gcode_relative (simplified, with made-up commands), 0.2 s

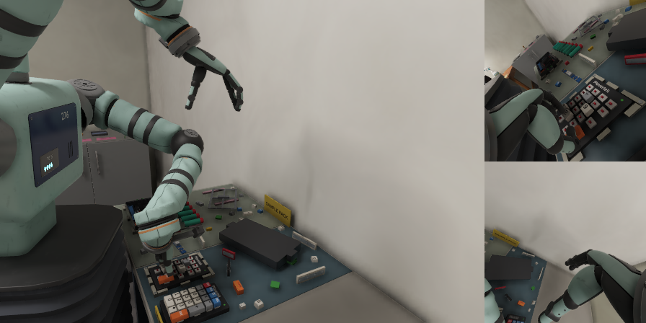R 405 3 1225, 0 0 -100, 100 0 0, 81, tips 13 -10 103, 18 89 104, 3 90 105. L 292 -2 833, 13 -2 -99, 38 -92 7, 16, tips 14 -19 90, 14 -60 92, 5 -37 61. Base. Camera 390 -612 1297, 12 95 -30, 99 -12 2

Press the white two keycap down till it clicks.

T1 G91 G1 X-0.2 Y-0.4 Z0.1
T2 G91 G1 X2.0 Y-3.4 Z-3.3 A-0.2 B-1.3 C0.0 S17.1
